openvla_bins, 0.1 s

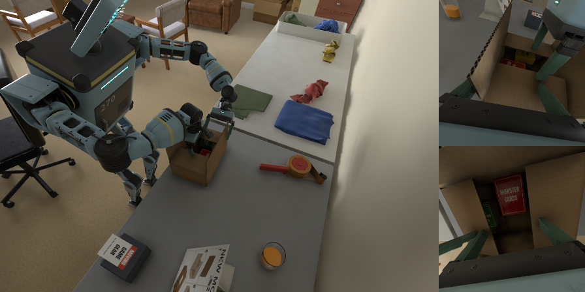R -105 -10 1007, 2 55 84, -34 79 -51, 110. L -16 -59 1050, -32 95 -5, -93 -30 19, 110. Base. Camera 905, 3 -63 -78

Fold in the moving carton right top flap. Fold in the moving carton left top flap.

128 129 130 122 126 129 255 130 124 124 127 128 128 209 128 128 128
